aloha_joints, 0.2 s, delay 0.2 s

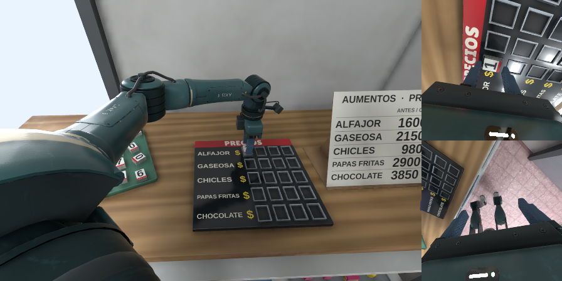R joints 112 38 -91 109 -69 96 -108, 396 -129 273, 0 0 -100, 0 -100 0, 110. L joints 79 39 -88 65 -96 82 -22, 575 294 48, 1 0 -100, -74 -67 0, 46. Torso joints 421. Base. Head 40 40. Camera 94 55 509, 59 49 -64, 64 -77 0
[1.379, 0.683, -1.529, 1.142, -1.675, 1.428, -0.377, 0.42, 1.953, 0.672, -1.583, 1.910, -1.211, 1.681, -1.883, 1.00, 0.421, 0.000, 0.000, 0.000, 0.699, 0.700]

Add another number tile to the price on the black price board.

[1.401, 0.823, -1.515, 1.288, -1.666, 1.463, -0.341, 0.47, 1.954, 0.671, -1.582, 1.912, -1.211, 1.681, -1.881, 1.00, 0.421, 0.000, 0.000, 0.000, 0.699, 0.700]
